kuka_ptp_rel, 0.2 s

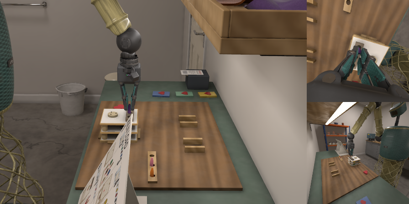R joints 146 -12 -5 115 23 -34 74, 672 -187 150, 0 0 -100, -100 2 0, 10. Torso joints 656. Base. Camera 704 -1417 660, 4 92 -38, 100 -4 2

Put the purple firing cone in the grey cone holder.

PTP_REL {A1 -0.15, A2 0.03, A3 0.03, A4 0.00, A5 0.04, A6 0.16, A7 -0.02}
GRIP(7.4)
